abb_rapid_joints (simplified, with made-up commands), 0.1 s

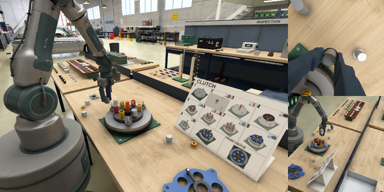R joints -46 20 127 1 33 87, 317 302 80, 0 1 -100, 66 75 0, 30. Torso joints 129. Base. Camera 269 -588 494, 28 86 -42, 95 -31 -1
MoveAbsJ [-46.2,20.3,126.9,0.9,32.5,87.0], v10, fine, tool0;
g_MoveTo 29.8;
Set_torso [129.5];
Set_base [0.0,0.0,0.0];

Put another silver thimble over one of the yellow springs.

MoveAbsJ [-40.7,16.0,127.0,-0.4,36.9,82.7], v300, fine, tool0;
g_MoveTo 0.2;
Set_base [-0.2,0.2,0.0];
